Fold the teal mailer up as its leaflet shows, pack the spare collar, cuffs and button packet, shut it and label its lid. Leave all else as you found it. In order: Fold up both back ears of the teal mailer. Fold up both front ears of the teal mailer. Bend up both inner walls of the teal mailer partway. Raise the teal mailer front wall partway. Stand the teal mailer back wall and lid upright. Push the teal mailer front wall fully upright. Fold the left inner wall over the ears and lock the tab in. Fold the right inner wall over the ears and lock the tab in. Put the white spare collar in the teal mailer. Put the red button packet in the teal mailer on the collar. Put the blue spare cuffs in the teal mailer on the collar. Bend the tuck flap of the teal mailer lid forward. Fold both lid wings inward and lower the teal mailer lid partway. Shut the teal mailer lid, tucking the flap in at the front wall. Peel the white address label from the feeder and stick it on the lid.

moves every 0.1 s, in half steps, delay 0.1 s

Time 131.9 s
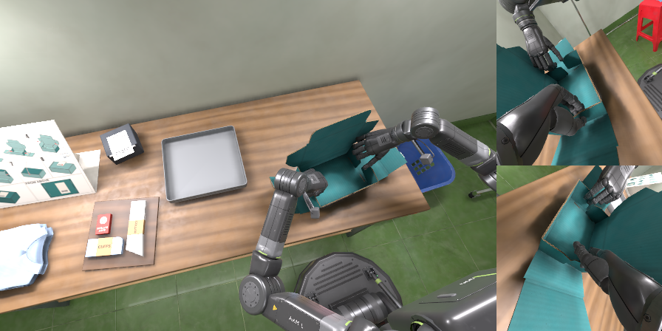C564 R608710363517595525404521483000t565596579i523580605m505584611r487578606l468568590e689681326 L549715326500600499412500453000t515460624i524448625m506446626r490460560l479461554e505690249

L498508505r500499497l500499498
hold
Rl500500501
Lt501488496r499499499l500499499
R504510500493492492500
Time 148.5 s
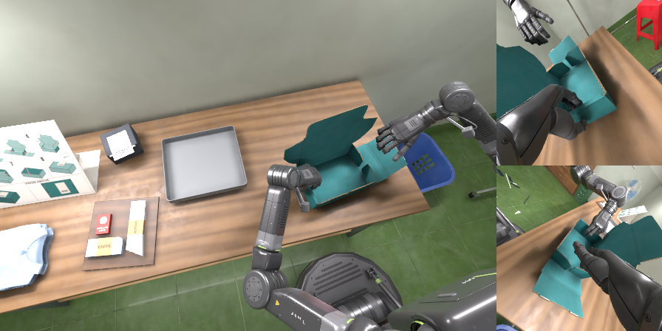C564 R622692360497600501406497466000t565596579i523580605m505584611r487578606l468569591e697676325 L548718332503600503409504458013t514468623i523440624m506439623r490457554l478458551e507691251

R561490523484508537500 L496510497
R568500526485500538500 L496508497495500503500
R568508526487496535500 L496508497495500503500r499499502
R545508518492496523500
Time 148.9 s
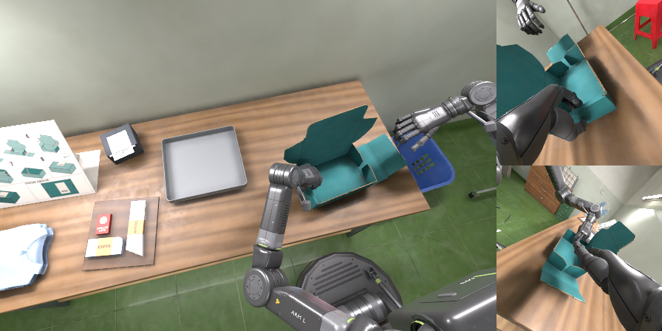C564 R634691365471595491409470470000t565596579i523580605m505584611r487578606l468569591e706679319 L548718332500600501409501458013t514468623i523440624m506439623r490456554l478458551e507690252

L496506497
hold
Lt500499501
Lr500500501
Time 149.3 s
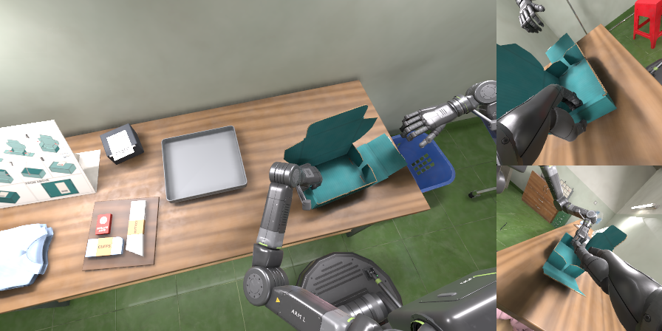C564 R636692366467594489411466470000t565596579i523580605m505584611r487578606l468569591e706680319 L548718332500600501409500458013t514468623i523440624m506439623r490456555l478458551e507690253

hold
hold
R499498494 Lt500500499
hold
hold
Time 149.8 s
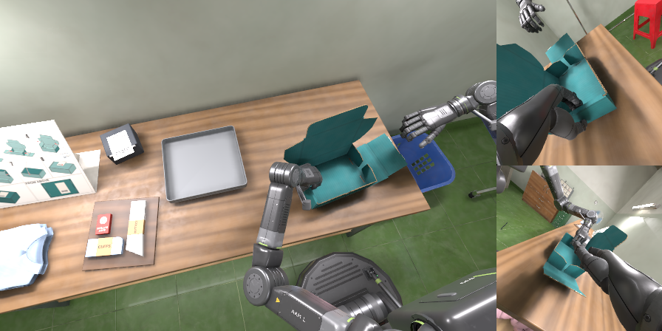C564 R636692365468594489411466470000t565596579i523580605m505584611r487578606l468568591e707680318 L548718332500600501409500458013t514468623i523440624m506439623r490456555l478458551e507690253

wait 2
Rt506493505i500502506m500500501 Lr501501501
Rt512468521i500509515m500505505r500491497l500497499
Rt499436538i500519519m501513510r501478489l503486496
Rt464413540i500522513m501515511r502466472l507475482
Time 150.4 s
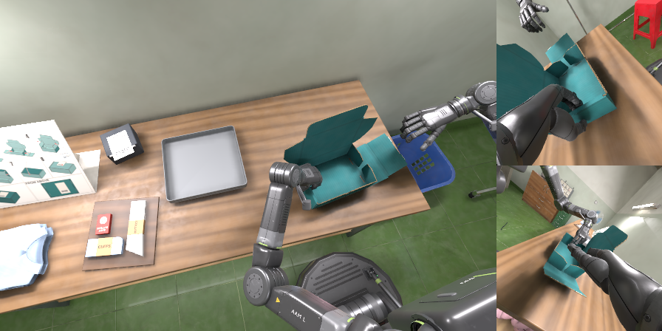C564 R636692366468594489411466470008t575568599i523591620m505590617r487569602l469564590e707680318 L548718332500600501409500458013t514468623i523440624m506439623r491457555l478458551e507690253

Rt446423526i500511506m501513508r503471468l509475474
Rt452454509i500502501m501509504r502485475l508485476 Lr499500500
Rt475475498i500501500m500506502l506496487
Rt488490497r500499494l502500494
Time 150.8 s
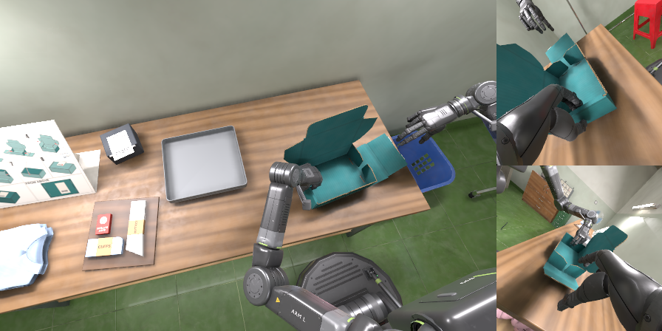C564 R636692366468594489411466470094t521494625i523601626m506605625r490541570l478540563e707680318 L548718332500600501409500458013t514468623i523440624m506439623r490456555l478458551e507690253

Rr500499496l501499496
Rr500500498l500500498
Rr500500499l500499499
hold
Lt500499501
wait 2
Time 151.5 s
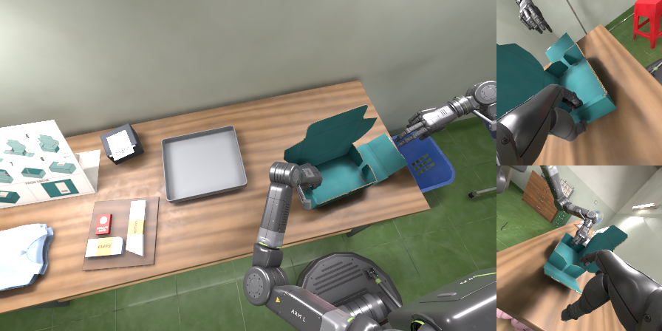C564 R636692366468594489411466470096t515488623i524606624m506607626r490540566l478539560e707680318 L548718332500600500409500458013t514468623i523440624m506439623r490456555l478458551e507690253

hold
Lt501499499
R502498499t500509502i500497501m500497500
R511500503498500505500t500514502i500491501m500491500 Lt501498499r500500501
R522506506497500511500t500516501i500489501m500488500
R524518505496498514500t499512500i500488500m500489500
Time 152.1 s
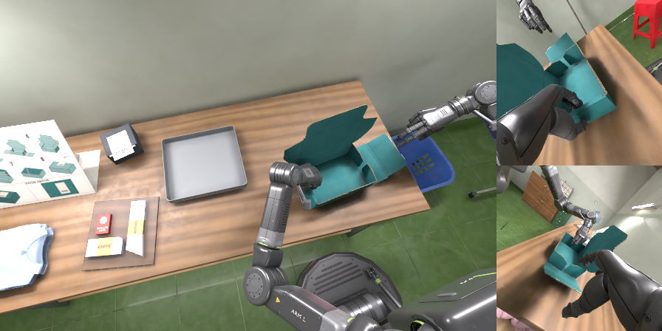C564 R638692366466593489412464470087t516498625i524599626m506601626r490540566l478539560e707680318 L548718332500600501409500458013t515467623i523440624m506439623r490456555l478458551e507690253

R521528504497498511500t499510500i500490500m500489500
R511532503t500512500i500489500m500488500
R504534500t500515500i500489500m500488500
R502536499t500513500i500490500m500488500
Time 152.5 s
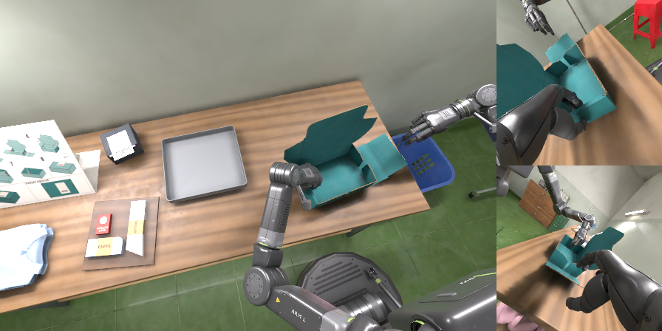C564 R641698367460591486415457470058t515512625i523585626m506586626r490540566l478539560e707683316 L548718332500600501409500458013t515467623i523440624m506439623r490456555l478458551e507690253

R502534499t500509500i500489500m500488500
R499530498t500502500i500490500m500489500
R498526497t500502500i500494500m500494500
R498522497t500504499i500497499m500498499
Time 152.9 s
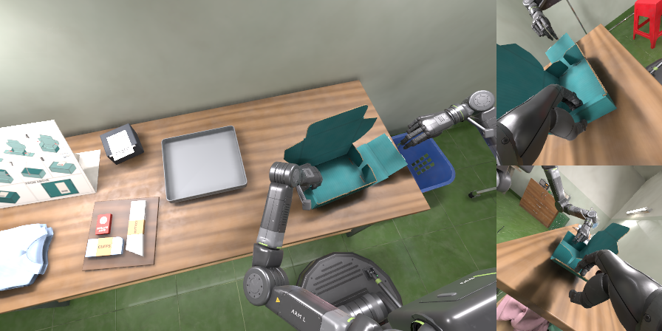C564 R641705367460591486414458470034t515522625i524572626m506572626r490540566l478539560e707685315 L548718332500600501409500458013t515467623i523440624m506439623r490456555l478458551e507690253

R499520498t501517496i499492498m500493497r500500497l501500498
R497520499t500501500i500499500m500499500r500500499l501500500
R495520498t500496501
R491516496r500500501
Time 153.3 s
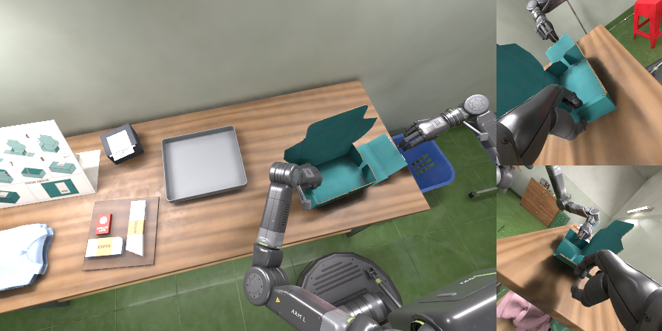C564 R641709367460591486414458470022t515531623i523568625m506568624r490540565l479539559e706686314 L548718332500600501409500458013t515467623i523440624m506439623r490456555l478458551e507690253

R488512495r500500501 Lt500498499
R487506493
R484504493
R483500491
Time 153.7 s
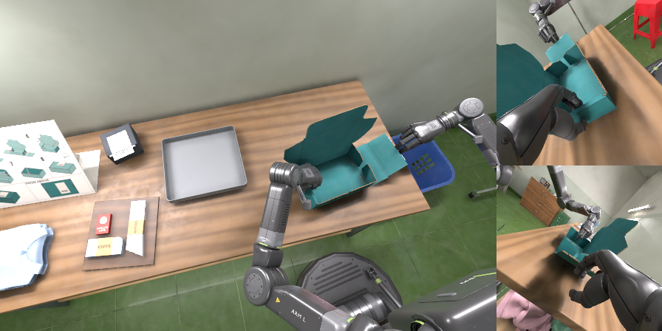C564 R639712367460591486414458470031t515524625i523570625m506570625r490540566l479539560e705688314 L548718332500600501409500458013t515467623i523440624m506439623r490456555l478458551e507690253

R482500492e502500499
R482500492 Lt500499500
R484500493 Lr500501500
hold
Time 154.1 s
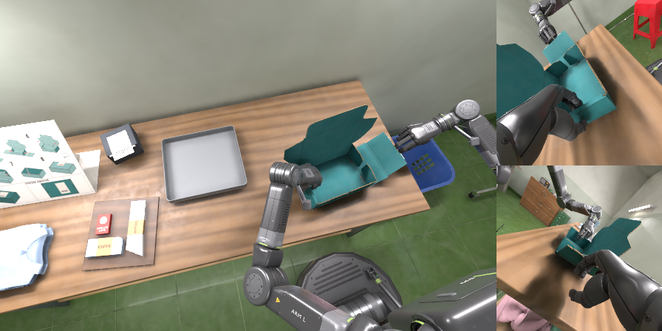C564 R636713365460591486414458470031t515524625i523570625m506570625r490540566l479539560e705688313 L548718332500600501409500458013t514467623i523440624m506439623r490456555l478458551e507690253

R496498497
Rm501501500
hold
Lt500498500
R484492493 Lr500500501
R462482485m499499500
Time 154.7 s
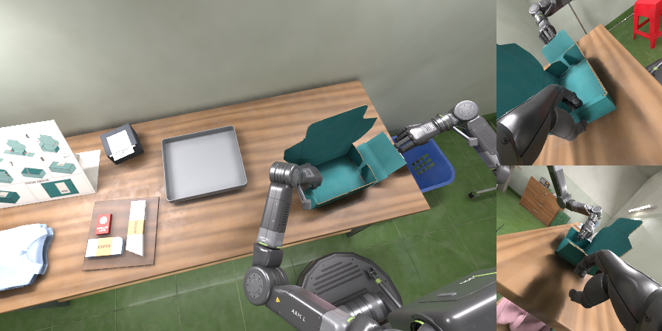C564 R635713365460591486414458470031t515524625i523570625m507570625r490540566l479539560e705688313 L548718332500600500409500458013t514468623i523440624m506439623r490457554l478458551e507690253

R444474479
R439470477500500500500 Lt500498499
R442468478
R443466477
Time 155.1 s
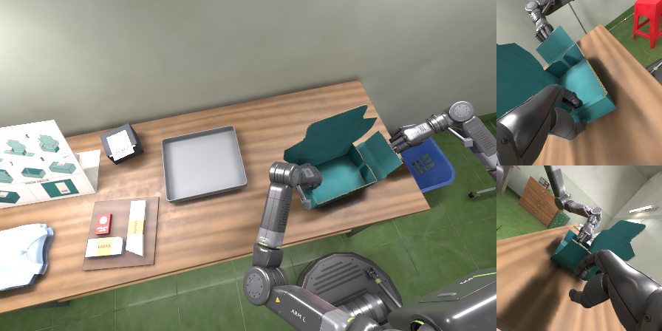C564 R625708361460591486414458470031t515524625i523570625m506569625r490540566l479539560e702689315 L547718332500600500409500458013t514467623i523440624m506439623r490457555l478458551e507690253

R442468478m500501500
R441474476
R438480475
R438486475
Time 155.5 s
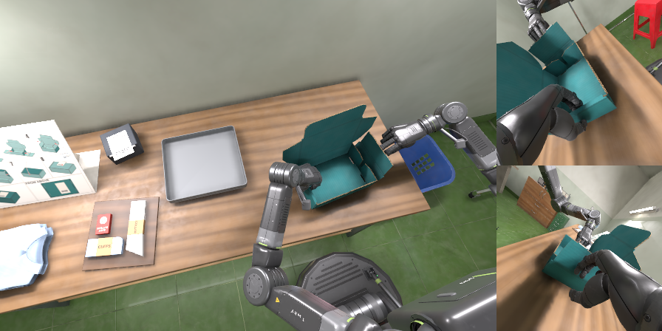C564 R614703357460591486414458470031t515524625i523570625m506569625r490540566l479539560e697690316 L547718332500600500409500458013t514467623i523440624m506439623r490457555l478458551e507690253

R438496475501500497500m501501500
R438506475502500492500m501502500 Lr500499501
R446516478505500481500
R460520481509500472500
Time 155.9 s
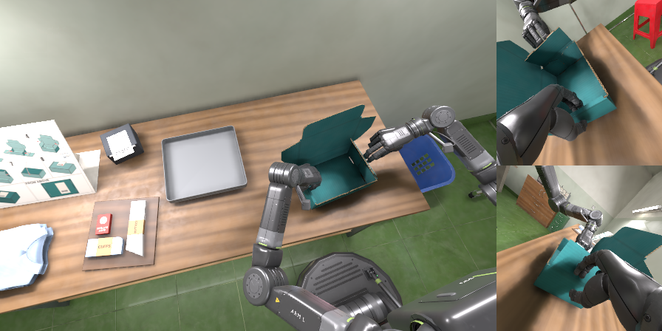C564 R603702353462592487413460470028t515524625i523566625m506568624r490540566l479539560e692691318 L547718332500600500409500458015t514469623i523440624m506439623r490456555l478458551e507690253

R477528488513500465500i501506501m500503501 Lt500494499
R487538493512500468500i501507501 Lr499501500
R496544497508500477500i501508502m500502501 Lt501493499
R503548498502500492500t500502500i501505501 Lt501493499r500501499
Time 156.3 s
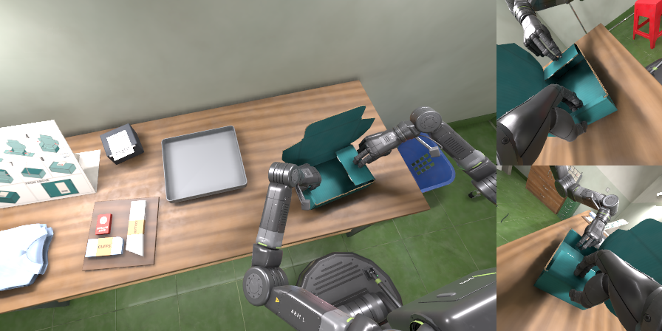C564 R598709351483598494407482468031t515524625i524570625m507570625r490540566l479539560e686689322 L547718332500600500409500458016t514470624i523440624m506439623r490456555l478458551e507690253

R513540502501502497500t500506500i500496500 Lt501492498
R516526505502506495500i500493499e518500495
R515512506502508492500t500506500i500498500 Lt501492498
R511506503t500505500 Lt501492498
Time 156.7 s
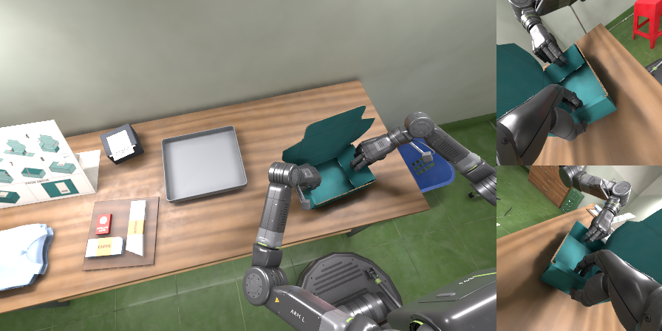C564 R599714351486599496406486470028t515529625i524571626m507573626r490540566l479539560e688689321 L547718332500600500409500458014t514469624i523440624m506439623r490456555l478458551e507690253

Rt500504500 Lt501492498
R508504502500500500500t500505500
Rt500505499i499498499 Lt501491498
hold
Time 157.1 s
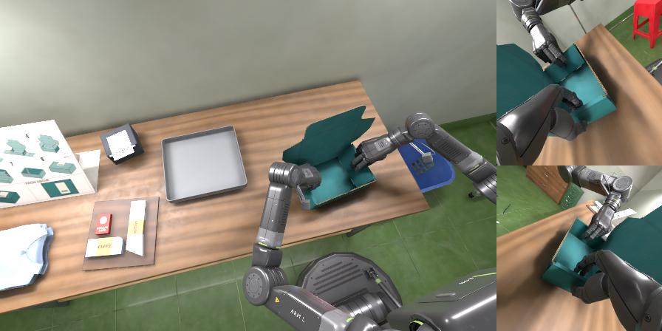C564 R600715352487599496405486471024t515534625i524572626m507574626r490540566l479539560e689689321 L547718332500600500409500458014t514469624i523440624m506439623r490456555l478458551e507690253

R507502501500500500500t500501499i499496499m499497499
Rt502517494i499487498m499489497r500500498l500500498
Rt504532485i498480495m499481493r500500497l500500497 Lt502491497
R505502502498500501500t506540477i497476492m499477490l501500497
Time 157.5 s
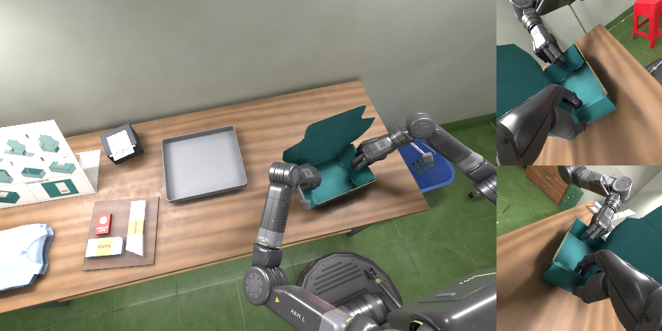C564 R600715352487599496405486471017t515537623i524569625m506571625r490540565l479539559e689689321 L547718332500600500409500458014t514468624i523440624m506439623r490456555l478458551e507690253

R502500499499500503500t506536479m499482492r500500497l501501497
Ri497480492r500500497 Lt501491497
Ri498480493l500500498
R502498499r500500497l500500498
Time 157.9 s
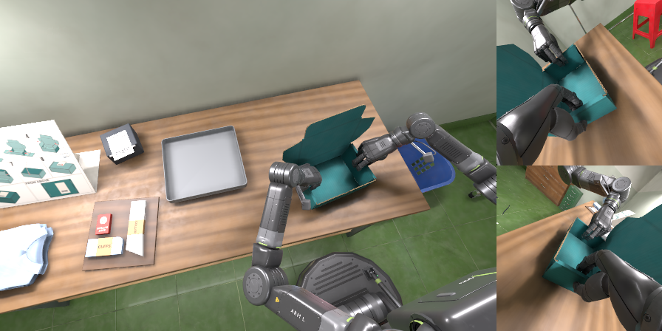C564 R601715352486599496406485471011t514541623i523566625m505568624r490540561l479540555e689690320 L547718332500600500409500458014t514468623i523440624m506439623r490456555l478458551e507690253

R502498499499500503500l500500498 Lt501490497
R502498499498500508500
R504500500496502509500r500501497l500501498 Lr499501500
R504500500497502511500
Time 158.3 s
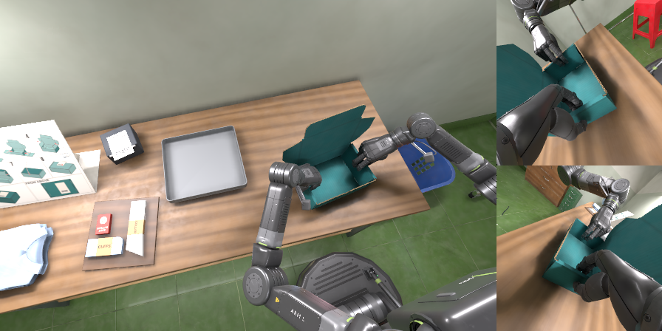C564 R601715352482598495406482471011t515541622i524567625m505568624r490540559l479540553e690691319 L547718332500600500409500458013t514468623i523440624m506439623r490456555l478458551e507690253

R504500500499500510500
R503500501499500510500
R502498499496500509500t506533481i497478492m500480491r500501499l500501499
R503500498496500509500 Lr501500500
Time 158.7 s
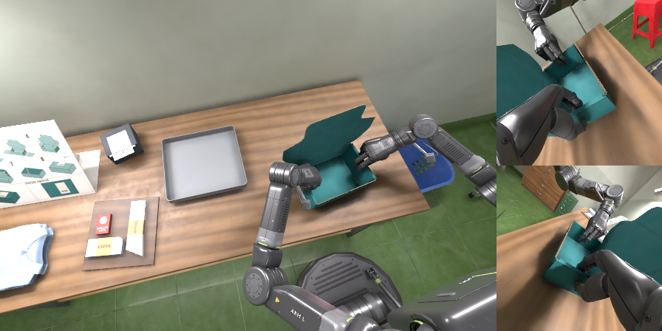C564 R601716352476597493407475472011t515542622i524567625m505569625r490541557l478541552e691692318 L547718332500600500409500458013t514468623i523440624m506439623r489457555l478458551e507690253

R503498498497500511500
R504500500497500511500r499502499
R503500501497500511500 Lt501489497
R502500499497500511500
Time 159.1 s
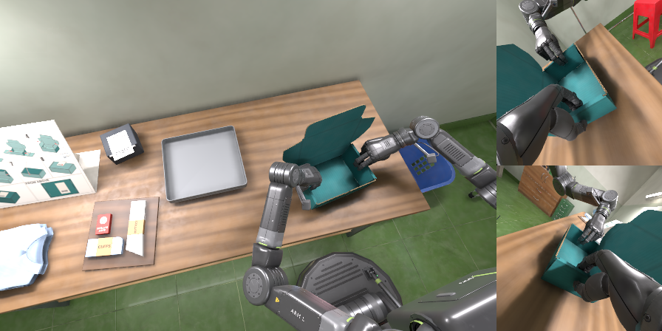C564 R601716352470595490409468472011t515543622i523568626m506569625r490543556l478542551e692694316 L547718332500600500409500458013t514468623i523440624m506439623r490456555l478458551e507690253

R502498499499500510500t505531482i497477491
R503498498497500511500
R502498499498500508500
hold
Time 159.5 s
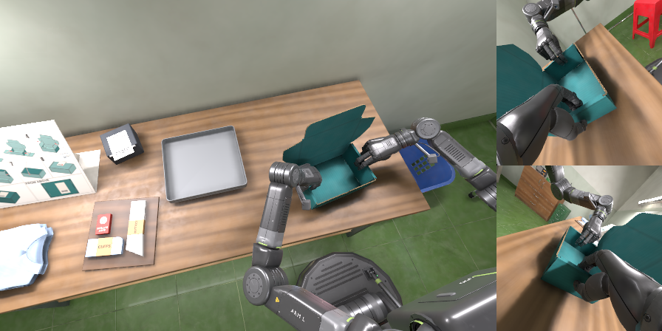C564 R602716353464593489412462473008t514544621i522566625m506568625r490543556l478542551e693695314 L547718332500600500409500458013t514467623i523440624m506439623r490456555l478458551e507690253

R499498498
Lr499501500
hold
R499498498499500503500
R502500499498500505500
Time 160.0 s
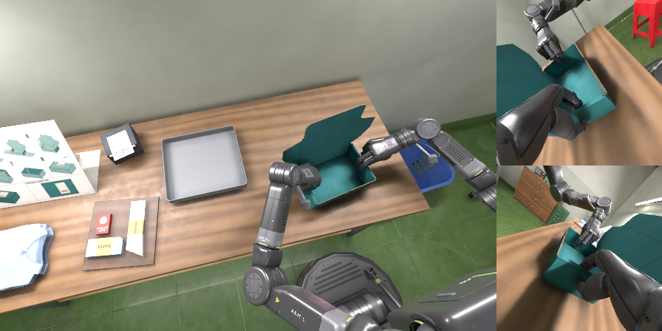C564 R602716353463592489412461473003t514545621i522563624m506565624r490543556l478542551e693695314 L547718332500600500409500458013t514467623i523440624m506439623r490456555l478458551e507690253

R502500499498500508500
R503500498497500511500 Lt502489496r500501500
R503498498497500511500t505528485i499481493m499482492
R502500499498500513500
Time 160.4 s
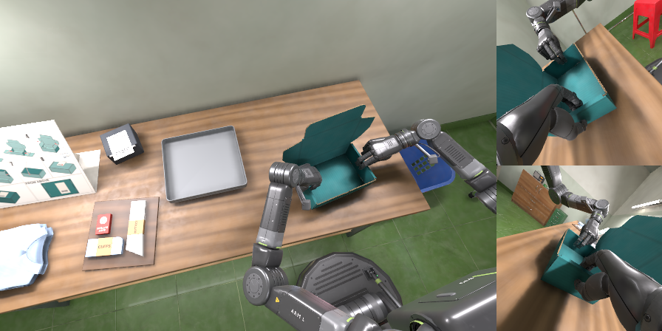C564 R602716353458590487414456474003t514546621i522563624m506565624r490543556l478542551e693697313 L547718332500600500409500458013t514467623i523440624m506439623r489456555l478458551e507690253

R502498499496500514500 Lr501501500
R502498499496500514500
R502498499496500514500
R502498499496500514500
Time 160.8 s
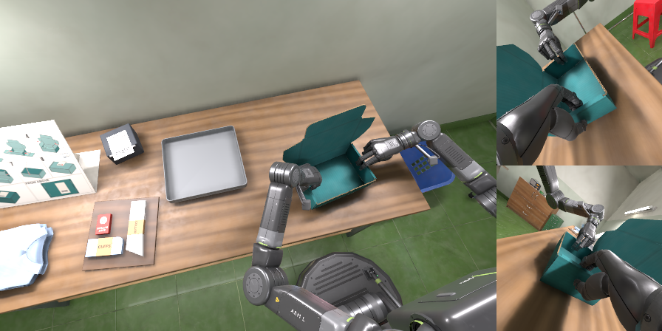C564 R602716353452586485417450475004t515545621i524564625m505565625r490543556l478542551e693699311 L547718332499600500409500459013t515467623i523440624m506439623r490456555l478458551e507690253

R503498498497500515500
R503498498495500516500 Lt501489497
R503498498495500516500
hold
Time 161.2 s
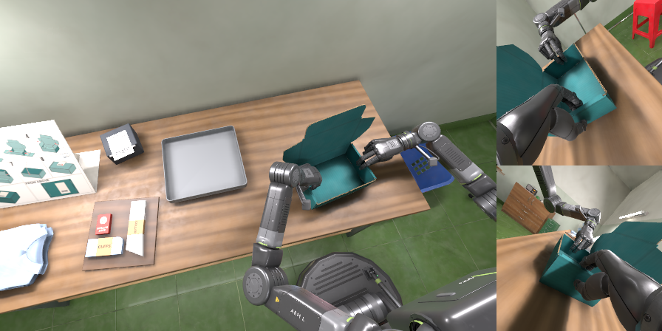C564 R602716353446582484421443477005t514545621i524565625m505565625r490543556l478542551e692700309 L547718332499600500409500459013t515467623i523440624m506439623r490456555l478458551e507690253

Rt504528484i497478491m500481489 Lr499501500
R501496497
hold
hold
R498496497502498492500t503524487i496481494m499483491
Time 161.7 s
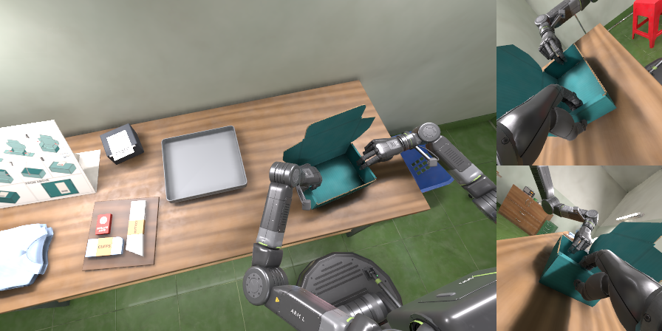C564 R602717353445582483422442477005t515545621i525565624m506565625r490543556l478542551e692700309 L547718332499600500409500459013t515467623i523440624m506439623r490457555l478458551e507690253

R495498496508498477500t502517493i497485496m499487493
R494500494511498466500t502512495i497487496m499489494
R493504495512498464500t501509497i498490497m500491495
R493508495511498462500t501507498 Lt501489496r501500500
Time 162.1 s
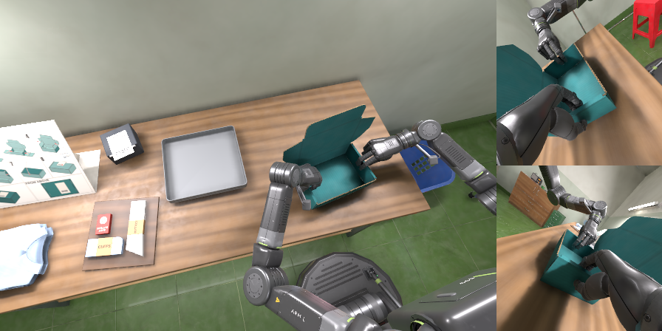C564 R602716353463592489412462473004t514544622i523563624m506565624r490543556l478542551e693695314 L547718332499600500409500459013t514467623i523440624m506439623r490457555l478458551e507690253

R493510495511500462500t501506498i499493498m500493497
R493516495511500459500t501506498m499494497
R493522495511500462500i500495499m499495498
R495526496508500473500t502506498m500496499 Lr500501499
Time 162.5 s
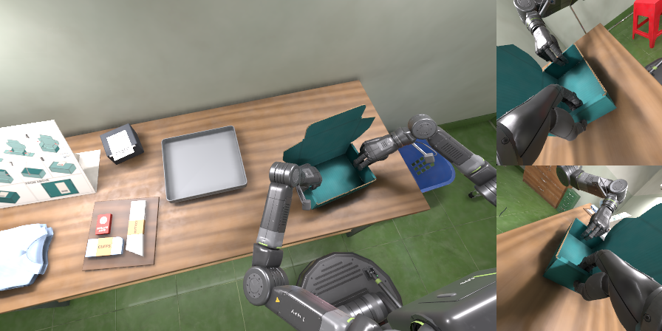C564 R601716353487599497405487471005t514543622i523562624m506564623r490543554l478542551e689690320 L547718332499600500409500458013t514467623i523440624m506439623r490456555l478458551e507690253

R498532497t502509496i499497499m500498500 L499504498
Ri499497499
Rt502509497i499496499
hold
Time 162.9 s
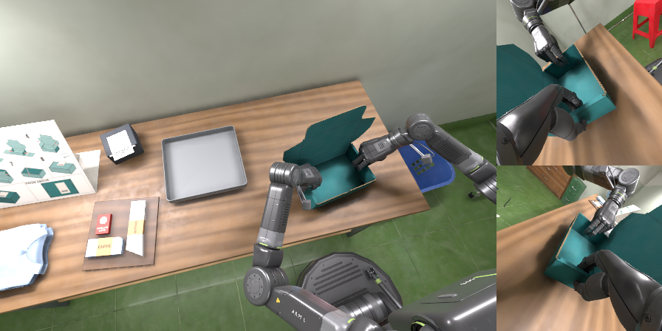C564 R601717353491600500405491471005t515543622i523563624m506565624r490543554l478542551e689689321 L547718332499600500409500458013t514467623i523440624m506439623r490456555l478458551e507690253

Lr499501499
hold
R500528496t501504499i500498500m500499500r500500501 L499500498t501497498i500493501m500494501r499501501l501501502
R500522496t500500499i500500499m500499500r500500499 L497496499t502499499i500492501m500493501r500503506l500501503
R500516496t500499500i500501500m500501500r500501500 L497490499t502501500i500492501m500493502r501505508l501502506
R498510497495498491500t500499500i500502500m500502500r500501500 L500488500t502503500m500496501r500503510
